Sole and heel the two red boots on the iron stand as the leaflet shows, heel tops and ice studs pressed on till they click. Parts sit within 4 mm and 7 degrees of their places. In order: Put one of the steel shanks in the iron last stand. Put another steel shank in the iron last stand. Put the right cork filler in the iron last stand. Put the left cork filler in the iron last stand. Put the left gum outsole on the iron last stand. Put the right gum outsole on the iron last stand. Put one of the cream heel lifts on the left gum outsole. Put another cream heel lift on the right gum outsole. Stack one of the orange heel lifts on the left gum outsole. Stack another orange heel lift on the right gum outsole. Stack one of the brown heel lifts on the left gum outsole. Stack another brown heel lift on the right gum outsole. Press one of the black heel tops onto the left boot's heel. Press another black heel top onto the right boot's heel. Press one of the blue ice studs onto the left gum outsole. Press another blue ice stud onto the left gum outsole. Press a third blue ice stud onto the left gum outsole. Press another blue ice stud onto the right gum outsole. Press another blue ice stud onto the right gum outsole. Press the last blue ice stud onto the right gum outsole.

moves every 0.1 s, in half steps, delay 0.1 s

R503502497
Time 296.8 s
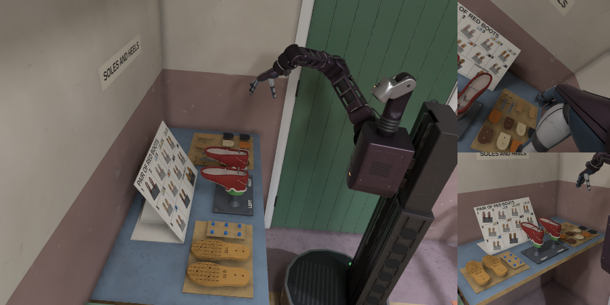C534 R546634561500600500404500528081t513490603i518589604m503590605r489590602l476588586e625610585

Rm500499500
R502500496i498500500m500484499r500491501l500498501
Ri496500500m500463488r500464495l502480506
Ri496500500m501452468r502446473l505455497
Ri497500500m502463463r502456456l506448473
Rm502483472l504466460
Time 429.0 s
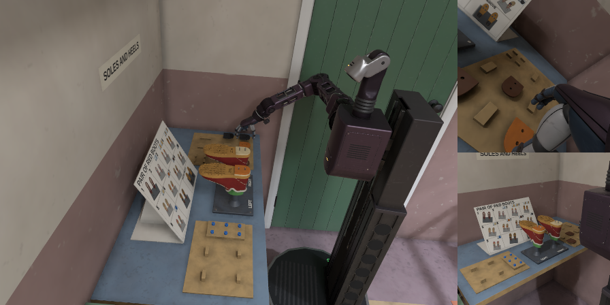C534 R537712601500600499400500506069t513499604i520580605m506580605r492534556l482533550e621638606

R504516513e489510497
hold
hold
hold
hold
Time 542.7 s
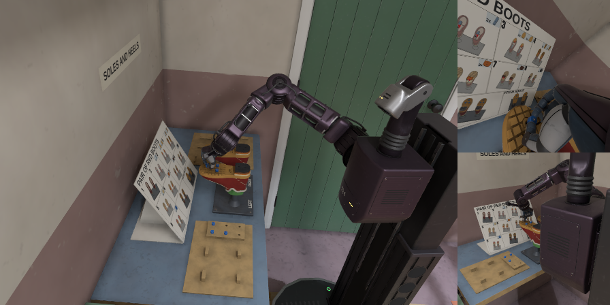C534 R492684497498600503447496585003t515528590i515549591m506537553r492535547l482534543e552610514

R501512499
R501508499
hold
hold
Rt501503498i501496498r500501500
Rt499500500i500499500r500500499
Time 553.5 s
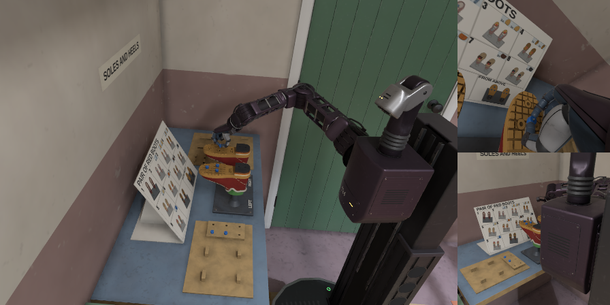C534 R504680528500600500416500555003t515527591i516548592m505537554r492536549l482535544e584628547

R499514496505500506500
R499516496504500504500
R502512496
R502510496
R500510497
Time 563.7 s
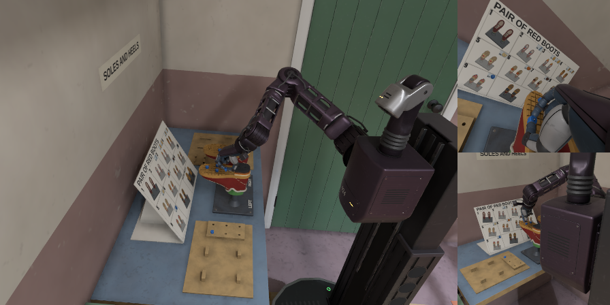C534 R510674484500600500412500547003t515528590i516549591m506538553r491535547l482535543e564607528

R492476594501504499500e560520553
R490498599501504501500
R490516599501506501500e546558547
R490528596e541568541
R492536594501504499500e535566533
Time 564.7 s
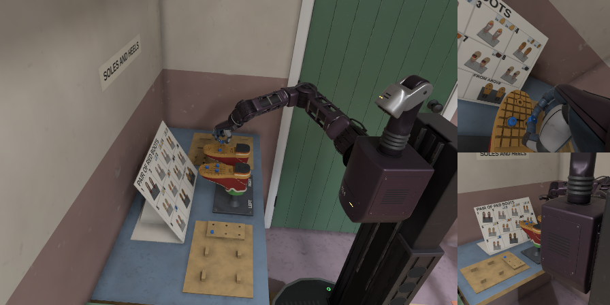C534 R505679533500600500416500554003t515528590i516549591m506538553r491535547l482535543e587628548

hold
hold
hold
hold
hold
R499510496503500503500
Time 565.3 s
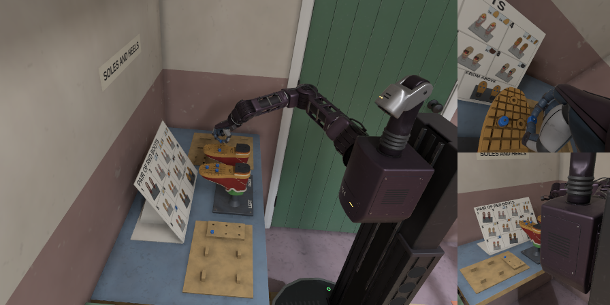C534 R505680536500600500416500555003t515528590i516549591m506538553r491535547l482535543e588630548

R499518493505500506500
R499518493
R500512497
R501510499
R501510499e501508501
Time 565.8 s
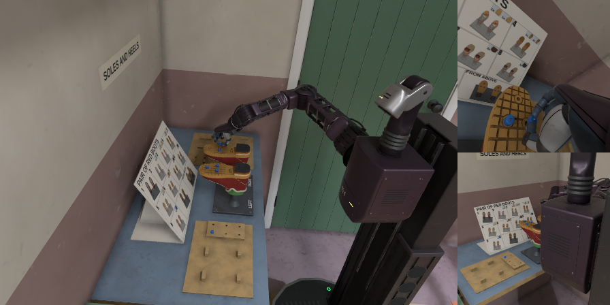C534 R504683536497600503416496554003t515528590i516549591m506538553r491535547l482535543e587630548

R500512497e501510501
R501514499
hold
R500504497
hold
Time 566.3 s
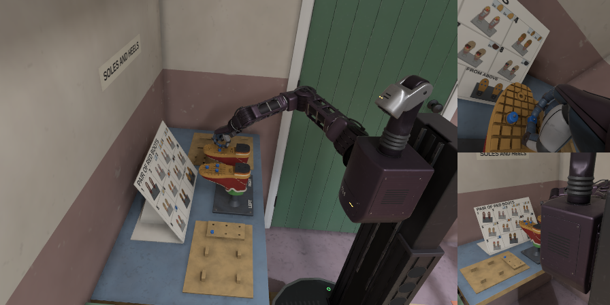C534 R504686536497600503416496555003t515528590i516549591m506538553r491535547l482535543e587632548

hold
R501502499t501505498i501495498r500501500
Rt500502499i500498499
Rt500499500i500501500r500499500
Rt500497500i500503500r500499500
Rt500497500i500503500
hold
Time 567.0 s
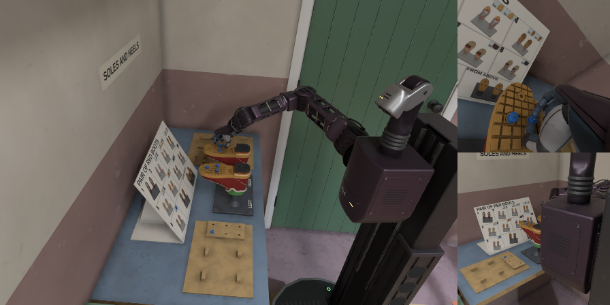C534 R504686536497600503416496554005t515526590i516550591m506538553r491535547l482535543e587632548

R500500497t500499500i499502500m500499502r500500501l500500501
R500488497497500497500i499502500m500499506r500499505l501498502
R500478497495500494500t500504500i500495500m500499509r500499508l500498507
R501484499i500495500
R500494500t500504500
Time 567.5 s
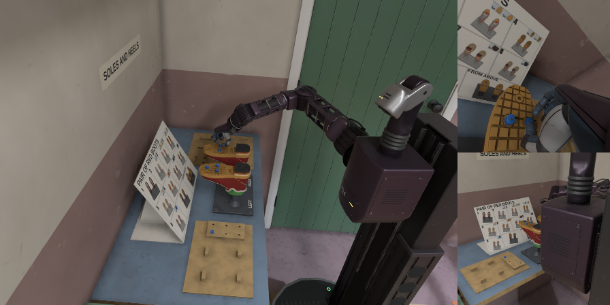C534 R504683535500600500416500554005t515526590i515551592m506536560r492533553l482533547e587631548

Rt500503500i501495500
Ri501495500
Rt500502500
Rt500503500i500497499
Rt500504500i500498500
Rt500504500
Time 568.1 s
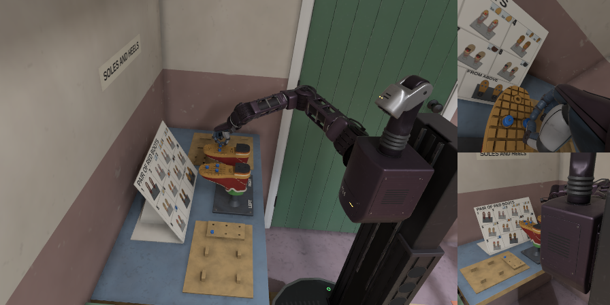C534 R504683536500600500416500555000t515530590i516544592m506537562r492533555l482533550e587631548

R500506497t500504500
R500512497t500504500
R501514499t501503498i501496497
R501516499t501504498i501495497m500500499r500501498l501500499
Ri501494497m500500498r500500498l501500498
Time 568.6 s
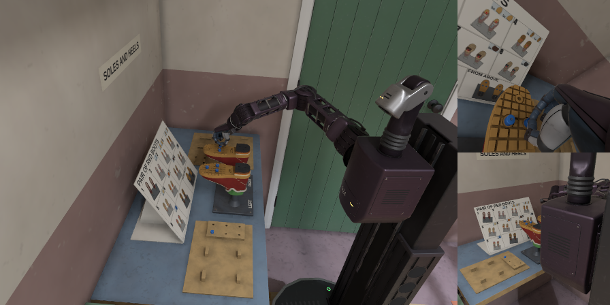C534 R504684535499600500416499554000t514533591i516544592m506537562r492533555l482533550e587631548

Rm500500497r500500498
Rr500500498
hold
R501510499l500501499
R501496499
R500478494
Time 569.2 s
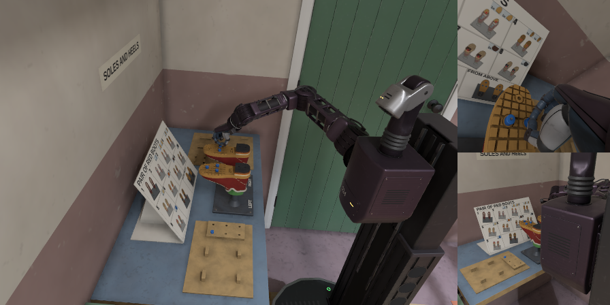C534 R504684536500600500416500554000t515533590i516543592m506537559r492534552l482533547e587631548

R500462470500498500500
R498456442500494500500t501505497
R496466419500488500500t501506497i501495497
R495480406500484500500
R496486404501484499500t500502498i500499498l500499501e461472479
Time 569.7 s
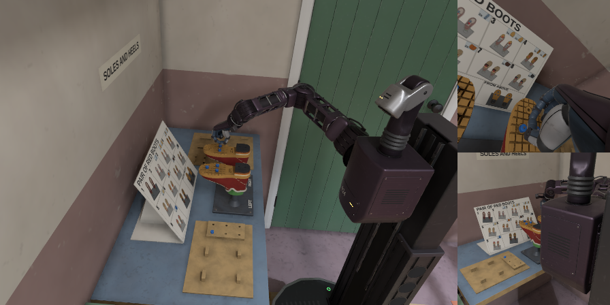C534 R503675522500600500413500549000t515534590i517542591m506537559r492534552l482534547e584628546

R496488401500484500500t500495500i498507500m500500502r500500502l500499502e456468473
R496490401500484500500t500490500i497513500m500500503
R497496399499484499500t500490501i498512501
R496504401499484499500i498508501r500500502l500500501
R494514402500484500500
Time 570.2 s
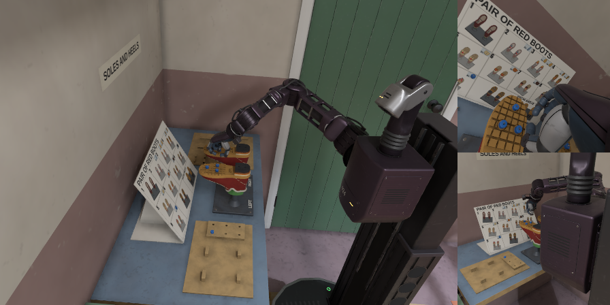C534 R502672496500600500407500536008t515525590i515554592m506537562r492534554l482533549e571622539

R497530405500484500500e448488453
R498544412499484501500
R499558422499484501500
R497570429500484500500
R497578438500484500500
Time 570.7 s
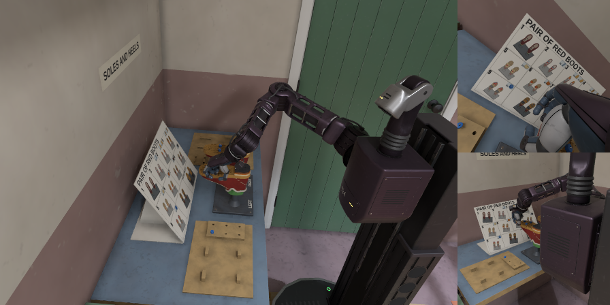C534 R501683472500600501402500521010t515523591i514556592m506537562r492534556l482533550e557621526

R498582445499484501500
R499586449499484501500e469540463
R501588453499484501500e473540465
R499582457500484500500
R500574462500484500500
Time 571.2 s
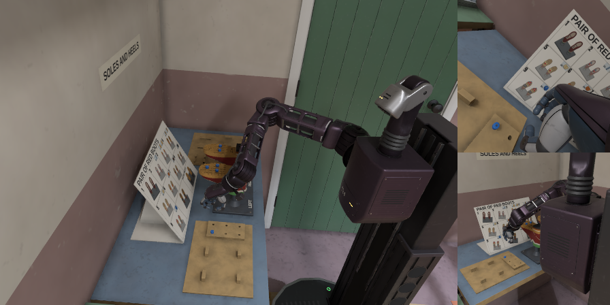C534 R500706458500600500400500506010t515523591i514556592m506537562r492534556l482533550e547632515

R501558472499486501500
R501540480499490501500
R500520489
R502506496
hold
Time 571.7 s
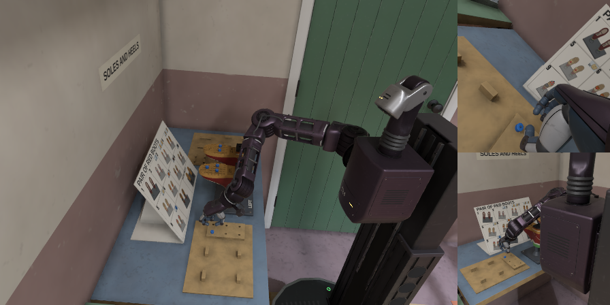C534 R500717452500600500400500497010t515523591i514556592m506537562r492534556l482533550e544641509

hold
R501520499
R501536499501500501500
R500542500e498516491
R501536499
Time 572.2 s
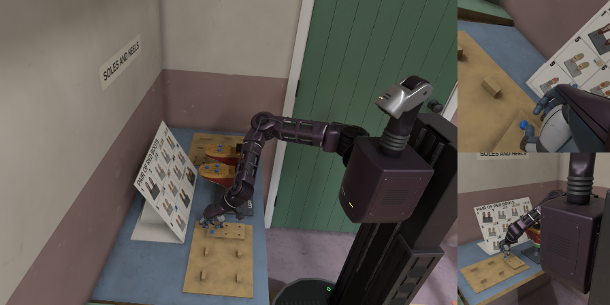C534 R500722453500600500400500497010t515523591i514556592m506537562r492534556l482533550e544644509

R501526499
R501516499
R501508499
hold
Ri500501500
Rt500505500i501495500
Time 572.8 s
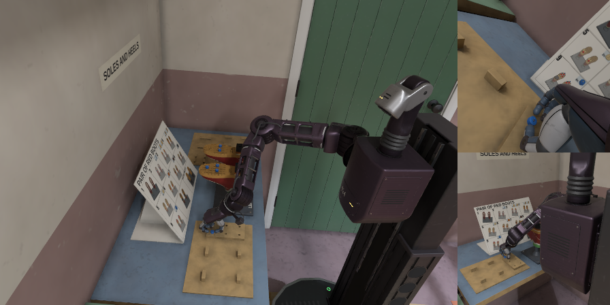C534 R500727453499600500400499497010t515523591i514555591m506537562r492534556l482533550e543647507

hold
hold
Ri500495500
Rt500497500
Ri500499500
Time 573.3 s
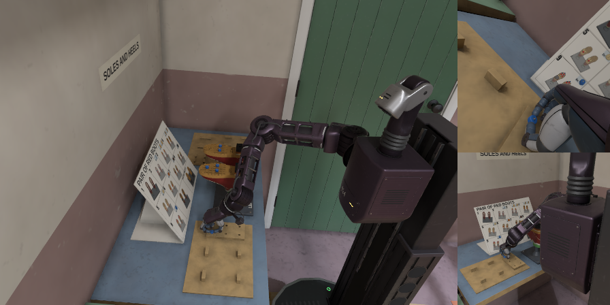C534 R500727453500600500400500497003t514527591i515550591m506537562r492534556l482533550e543647507

Rt500501499i500499499r500500499
Rt501505498i501496498m500500498r500500498l501500498
Rt501508497i501493497m500500497
Rt501504498i501496498r500500497
Rt500505498i501495498m500500497l501500498
Rr500500498
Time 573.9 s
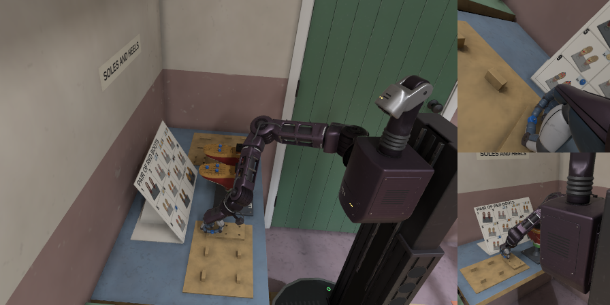C534 R500727453500600500400500497003t515527590i515548591m506537559r492534553l482533548e543647507

Rm500500497r500500498l500500498
Rr500500498l500500498
R501494499m500500497r500500498
R501484499t501506498i501494498r500500498l500501498
R501472499m500500498r500501498
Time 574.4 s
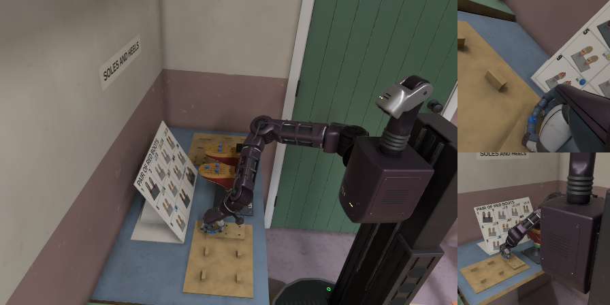C534 R500727453500600500400500497003t515527590i516548591m506537556r492534550l482533545e543647507

R501464499i501493497m500501498
R500446500500508500500t501507497r500501499l500501499
R503428503500516500500r500501499e500450506
R501416518501522499500
R499414534501524499500t501508497
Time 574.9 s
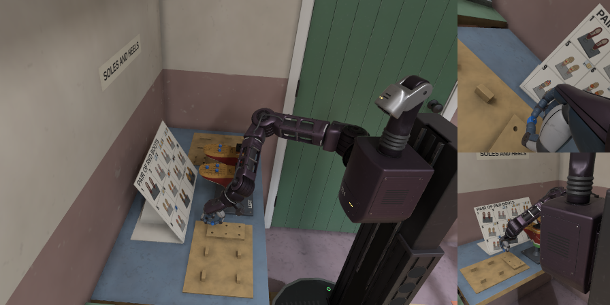C534 R499716453500600500400500501003t515527590i515548591m506538553r492535548l482534543e544639510

R499414547500526500500r499501499
R498416557500528500500e525446534
R499420561500528500500e529432528
R497424562501526499500e533436530
R496424566501526499500e537438528
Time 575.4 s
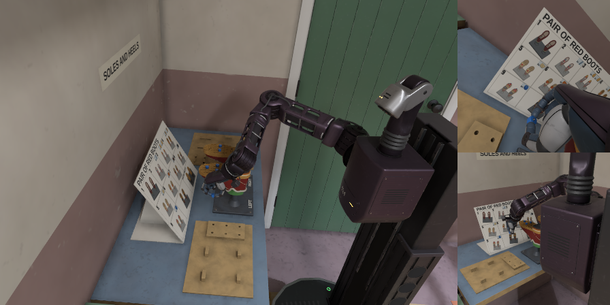C534 R499691466500600500404500527003t515527590i515548592m506538553r491536547l482535543e550624518

R497428571501528499500e538446527
R497434576501528501500e541452527
R497444579501526501500e541462527
R495458586501528499500e540480531
R496474593501528499500e535498533
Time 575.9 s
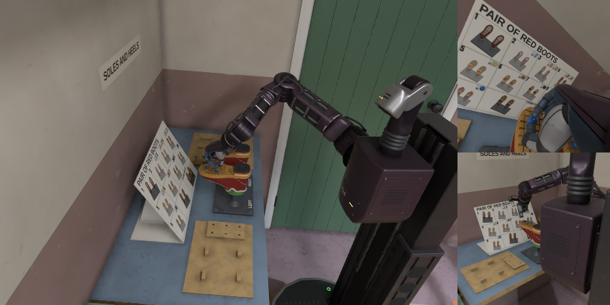C534 R498672487499600500414499550003t515527590i515548592m506538553r491536547l482535543e561611526

R496494596501526499500e531510534
R496514596501526501500e526518531
R495528595501526501500
R495536592501528499500
R496540585501528499500
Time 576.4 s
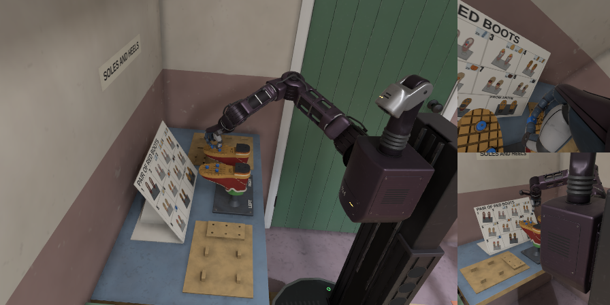C534 R496671513500600500429500570003t515527590i515548592m506538553r491536547l482535543e568614535

R497538576501526501500
R499530558501522501500
R500520538501516501500
R499510517501510501500i502492496
R501504504
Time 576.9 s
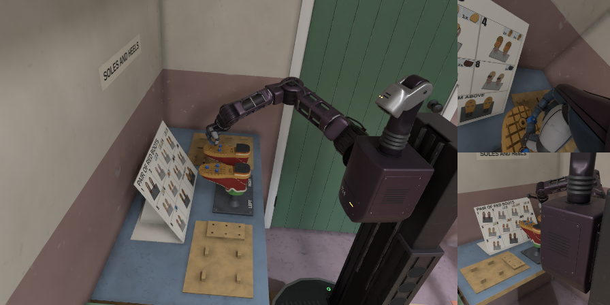C534 R495680532500600500446500584003t515527590i515548592m506538553r491536547l482535543e570620537

hold
hold
R500508497504498502500
R499516496507498505500
R499516496
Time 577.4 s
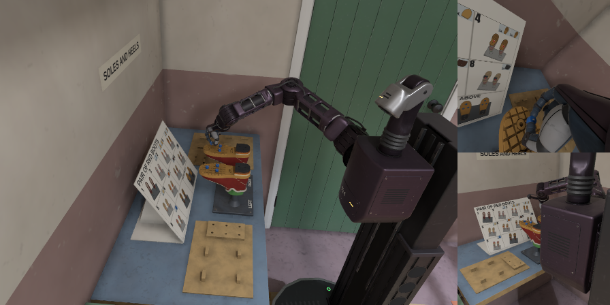C534 R495681532500600501447499585003t515527590i517548592m506538553r491536547l482535543e569621537

R500512497
R501510499
R501510499
R501512499
R501512499
